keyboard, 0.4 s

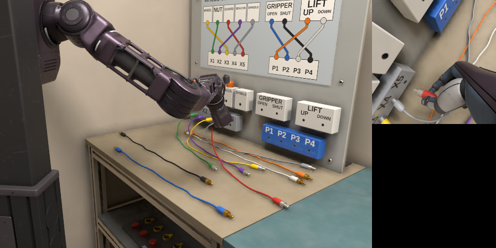R 130 317 1147, -9 51 85, 61 71 -36, 3, tips 17 27 105, 13 48 105, 5 38 53, -9 36 47, -18 35 43. Base. Camera 408, 0 28 96, 100 -1 0

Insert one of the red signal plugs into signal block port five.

> d10 f28 w31 k3 e18 x3 thumb -3 0 0 index 0 -1 -1
